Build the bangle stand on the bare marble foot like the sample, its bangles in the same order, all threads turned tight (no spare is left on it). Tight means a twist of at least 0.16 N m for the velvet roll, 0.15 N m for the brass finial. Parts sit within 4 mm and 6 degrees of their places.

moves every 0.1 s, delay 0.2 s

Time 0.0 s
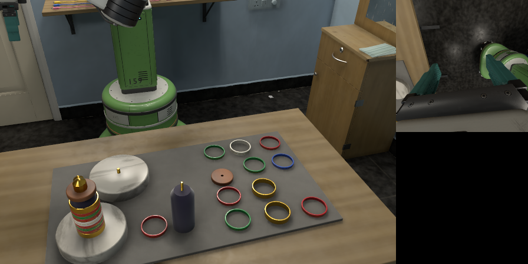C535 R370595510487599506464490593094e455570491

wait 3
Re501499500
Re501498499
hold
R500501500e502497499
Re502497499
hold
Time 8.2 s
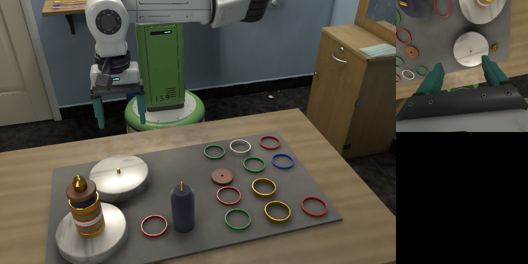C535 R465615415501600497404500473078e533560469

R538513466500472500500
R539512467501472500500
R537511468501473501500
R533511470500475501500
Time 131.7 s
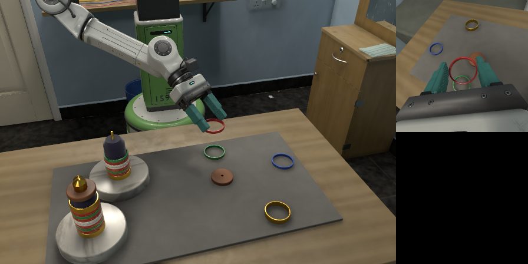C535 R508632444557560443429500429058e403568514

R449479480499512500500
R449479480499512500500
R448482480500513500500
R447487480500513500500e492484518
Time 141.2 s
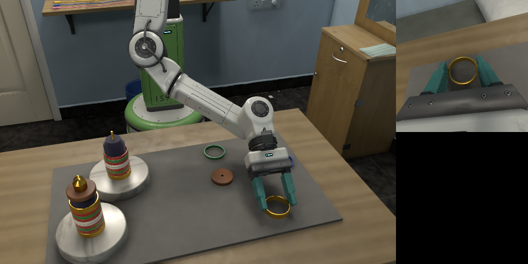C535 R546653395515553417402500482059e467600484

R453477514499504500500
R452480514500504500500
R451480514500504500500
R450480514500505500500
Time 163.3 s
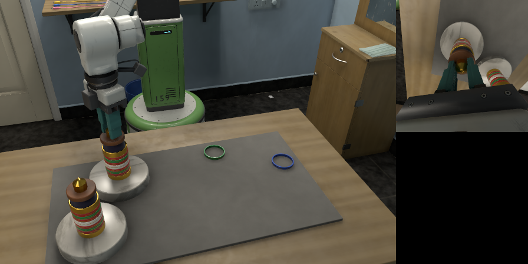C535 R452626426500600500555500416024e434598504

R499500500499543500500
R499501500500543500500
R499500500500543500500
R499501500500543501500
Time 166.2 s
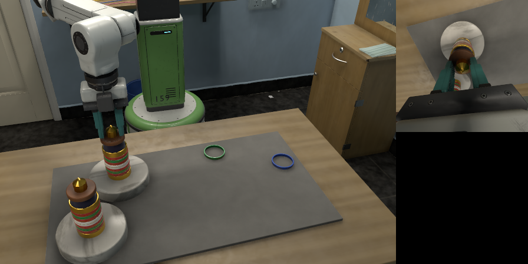C535 R452626426500600500592500540034e405557498

R500500500501448500500e497480494
R500499500500448500500
R500499500500447500500
R501500500500447500500
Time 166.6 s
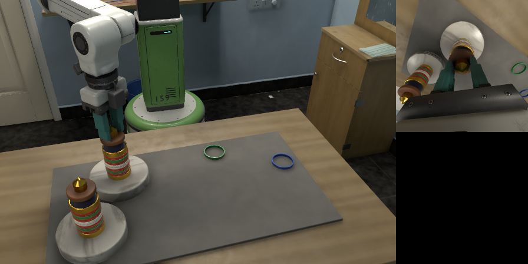C535 R452626426500600500546500589034e404551496

R500500500500448500500e500483493
R500499501500448500500
R500499500500447500500
R500499500500450500466
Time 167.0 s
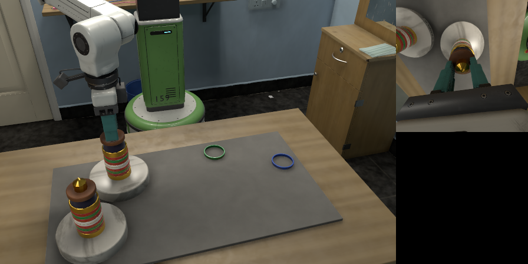C535 R452626426500600500461500592034e403542493

R500500500500467500500
hold
hold
R500499500500500500500
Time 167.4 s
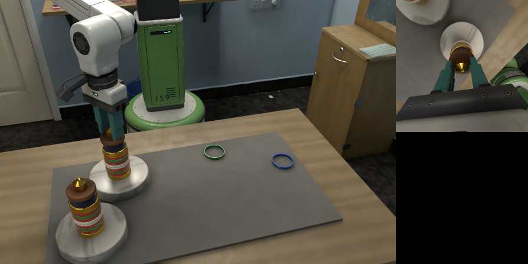C535 R452626426500600500417500556034e404539492

hold
R500499500500502500500
R500499500500520500500e499502502
R500499500500541500500
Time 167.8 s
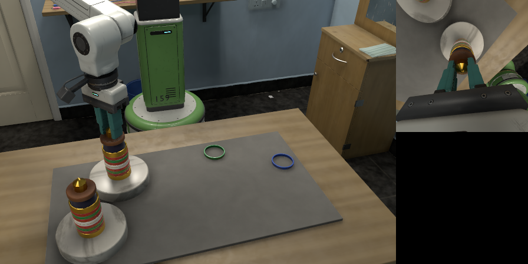C535 R452626426500600500417500555025e404539492

R500499500500553500500
R500499500500555500500e500514505
R500499500500555500500
R500499500500554500500
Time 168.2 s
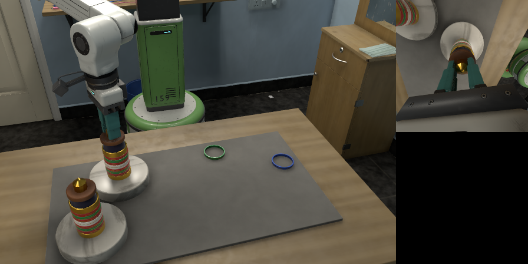C535 R452626426500600500463500593025e403544493

R500499500500554500500
R500499500499555500500e502516505
R500499500499555500500
R500499500500555500500
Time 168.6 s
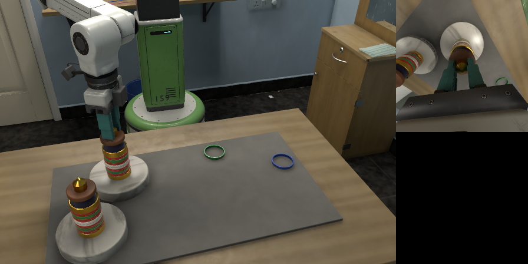C535 R452626426500600500541500591025e404552496

R500500499500555500500e504518505
R500500499499555500500
R500500499499555500500
R500500499499555500500e506520506
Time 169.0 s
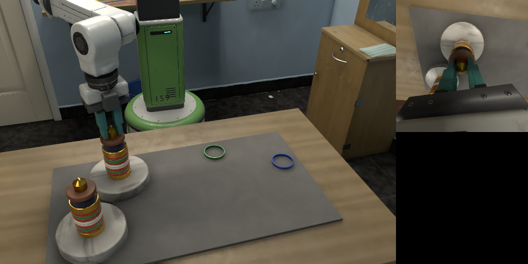C535 R452626426500600501594500533025e406560498

R500500499499554500500
R500500499500554500500
R500500499500555500500e510522506
R500500499499555500500
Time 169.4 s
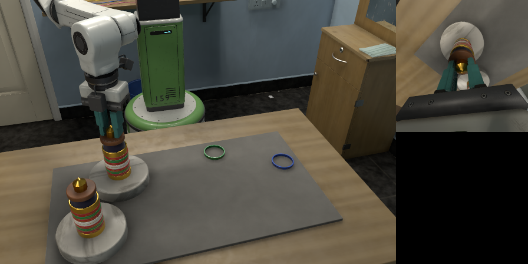C535 R452626426500600500589500455025e409569501

R499500499499555500500e511521505
R499500500499555500500e505510503
R499500500499555500500e504507502
R499500500499554500500
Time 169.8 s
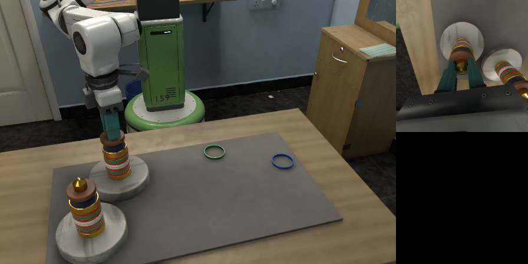C535 R452626426500600501528500404025e413576502

R499500500500554500500e515521504
R499500500500552500500
R499500500500535500500e510513502
R499500500500514500500
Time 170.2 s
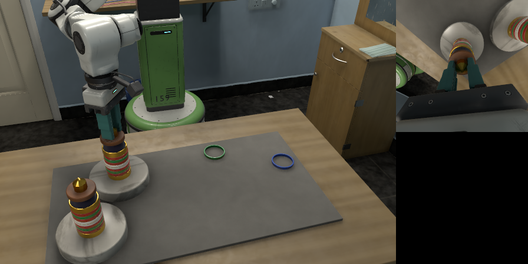C535 R452626426500600500451500413025e419584504

hold
hold
R500500500500500500500
hold
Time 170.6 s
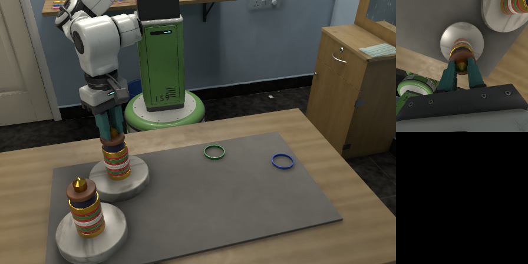C535 R452626426500600500433500426025e420585504

hold
hold
R500500500500500500500
hold
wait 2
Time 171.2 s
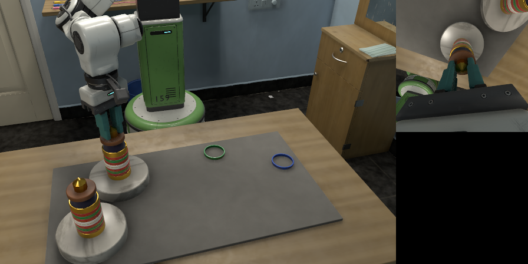C535 R452626426500600500432500427025e420585504

R500500500500499500510
hold
hold
hold
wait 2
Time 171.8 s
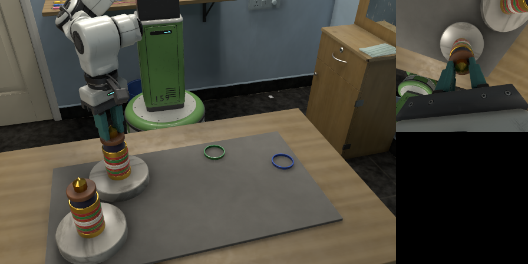C535 R452626426500600500432500426034e420585504

R500499500500496500500
R500499500500477500500
R500500500500456501500e486482497
R499500501500447501500
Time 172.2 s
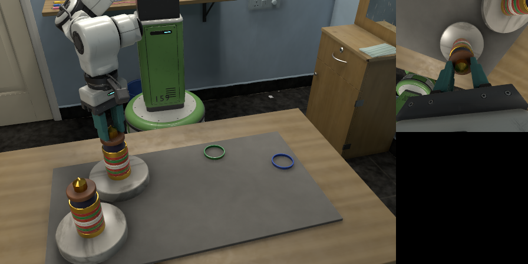C535 R452626426500600500443500418035e419584503

R499499501500446500500e483476496
R500499500500446499500
R500499500500445500500e487476495
R501499500500445500500
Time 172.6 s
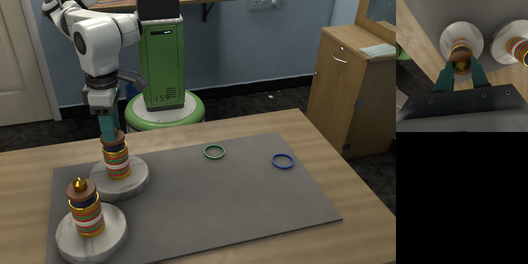C535 R452626426500600500519500402035e412574502

R500499500500445500500e490477495
R500500500500445500500
R500499501500446500500e492478494
R500499501500446500500
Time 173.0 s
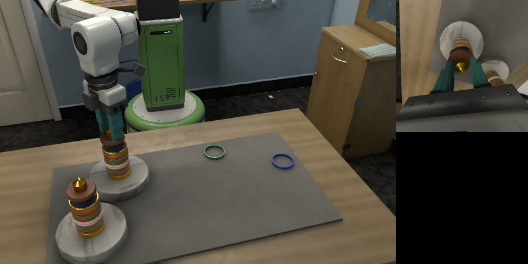C535 R452626426500600500585500447035e408565500

R499499500500445500500
R500500500500445500500e495479493
R500500500500446500500
R500499500500446500500
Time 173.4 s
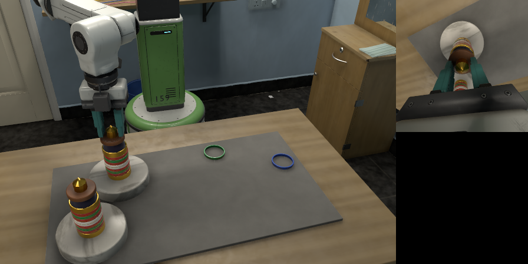C535 R452626426500600500597500524035e405556497

R500499500500445500500
R500499500500445500500e499480492
R500499500500445501500
R500499500500445501500
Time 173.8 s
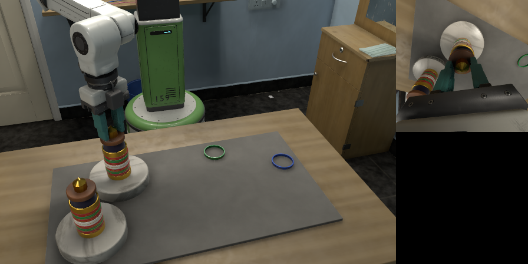C535 R452626426500600500549500587035e404548495

R501500501500446500500
R500500500500446500500e500485495
R500500500500445500500
R500499500500445500500
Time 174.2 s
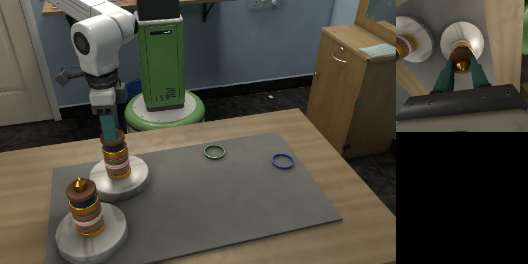C535 R452626426500600500471500596035e403542492

R500499500500449500465e501486495
R500499500500468500500
R500500500500488500500
R500500501
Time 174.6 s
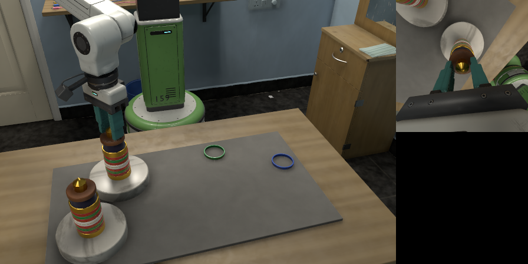C535 R452626426500600500418500557035e404536490

hold
hold
hold
hold
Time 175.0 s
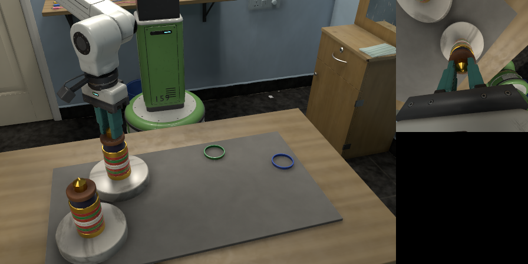C535 R452626426500600500417500555025e404536491

R500499500500504500500
R500499500500523500500
R500499500500543500500e498509505
R500500500500552500500
R500500500500554500500
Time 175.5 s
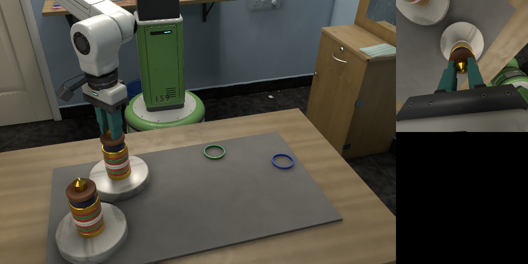C535 R452626426500600500431500573025e404538491

R500500500500555500500e500515505
R500500500500555499500
R500500500500555500500e500514506
R500500500500555500500
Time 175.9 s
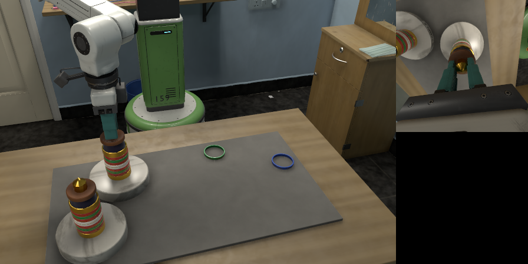C535 R452626426500600500504500600025e403545494

R500500500500555500500
R500500500499554500500e502517505
R500500500500554500500
R500500500500555500500
